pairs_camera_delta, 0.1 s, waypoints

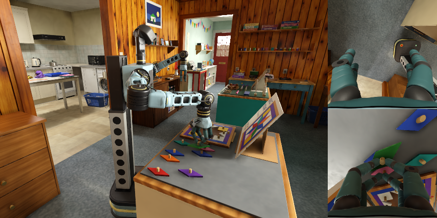R 186 159 875, 0 95 31, -67 -23 70, 7, tips 19 -11 130, 19 12 130, -19 6 128, -19 -6 128. L 177 -277 1630, 0 95 31, -6 31 -95, 112, tips 19 66 131, 19 -66 131, -19 -66 131, -19 66 131. Base. Camera 504, 0 -95 -31

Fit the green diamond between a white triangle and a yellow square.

R: position x=+26 y=-30 z=+91 rotation rx=+0.1 ry=-18.0 rz=-6.4 grip=-7 thumb thumb_x=+0 thumb_y=+7 thumb_z=-2 index index_x=+0 index_y=-11 index_z=-5 middle middle_x=+0 middle_y=-6 middle_z=-3 ring ring_x=+0 ring_y=+6 ring_z=-3 | L: position x=+0 y=+0 z=+0 rotation rx=+0.0 ry=+0.0 rz=-0.1 | base forward=+0 left=+0 turn_left=-0.1
